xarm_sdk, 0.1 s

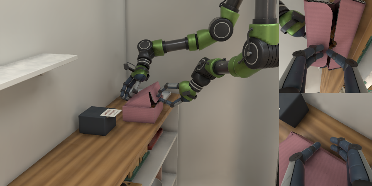R 604 -19 79, 45 31 -84, 60 -80 2, 24, tips 0 -21 146, 12 20 147, -12 20 147. L 442 0 91, 96 3 -29, -29 -1 -96, 6, tips 0 11 144, 12 -12 145, -12 -12 145. Base. Camera 124 1448 534, 26 -92 -28, -96 -27 -1
right.set_servo_cartesian([603.6, -18.9, 78.8, 178.4, -33.3, 37.7])
right.set_gripper_position(164)
right.move_thumb(0.0, -21.3, 145.6)
right.move_index(11.5, 20.1, 146.6)
right.move_middle(-11.5, 20.2, 146.6)
left.set_servo_cartesian([442.3, -0.1, 91.0, -107.0, 0.2, -88.3])
left.set_gripper_position(38)
left.move_thumb(0.0, 10.7, 144.2)
left.move_index(11.5, -12.1, 145.1)
left.move_middle(-11.5, -11.8, 145.1)
base.move(0.0, 0.0, 0.0)

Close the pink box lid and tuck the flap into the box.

right.set_servo_cartesian([600.2, -18.2, 77.0, 178.4, -32.8, 38.1])
right.set_gripper_position(203)
right.move_thumb(0.0, -27.8, 147.1)
right.move_index(11.5, 20.0, 146.3)
right.move_middle(-11.5, 20.6, 146.4)
left.set_servo_cartesian([447.6, 0.1, 89.7, -117.3, 0.2, -88.3])
left.set_gripper_position(88)
left.move_thumb(0.0, 15.6, 145.0)
left.move_index(11.5, -14.6, 146.3)
left.move_middle(-11.5, -14.8, 147.1)
base.move(0.1, -0.1, 0.0)
